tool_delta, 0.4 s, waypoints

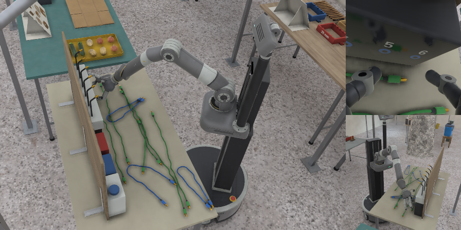R -362 1588 1635, -70 71 3, -34 -37 86, 70, tips 0 -47 175, 30 124 157, 0 46 177, -30 124 157. Base. Camera 2454, 7 73 68, 100 -9 0

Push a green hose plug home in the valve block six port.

R498500526500500500499t500501499i500500500m500500500r500501500
